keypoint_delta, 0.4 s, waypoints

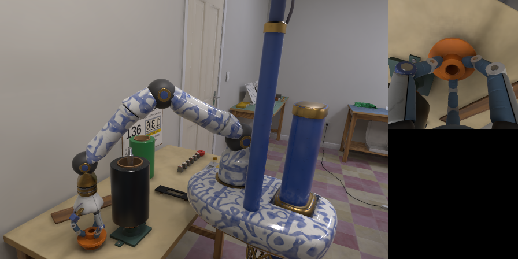R -319 596 748, 2 100 1, -82 1 57, 36, tips 0 -28 146, 22 12 146, -22 13 146. Base. Camera 651, 2 28 96, 100 -6 0

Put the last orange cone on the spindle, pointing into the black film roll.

R498432498488499506514500489t500531483i464479473m536479474
